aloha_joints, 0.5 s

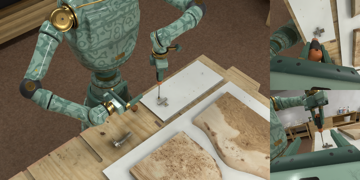R joints 45 57 -72 97 -24 64 -138, 394 -126 1063, 0 99 10, 100 0 1, 96. L joints 88 15 -85 99 -135 117 102, 418 16 1082, 1 1 -100, 85 -53 1, 32. Torso joints 415. Base. Camera 1263 -820 2274, -52 43 -74, 64 76 -1
[1.540, 0.266, -1.475, 1.724, -2.350, 2.041, 1.782, 0.29, 0.778, 0.993, -1.251, 1.690, -0.417, 1.125, -2.400, 0.87, 0.415, 0.000, 0.000, 0.000]

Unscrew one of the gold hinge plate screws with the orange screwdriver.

[1.401, 0.248, -1.326, 1.715, -2.578, 2.234, 2.658, 0.20, 0.776, 0.988, -1.252, 1.681, -0.419, 1.130, -2.404, 0.87, 0.417, 0.000, 0.000, 0.000]
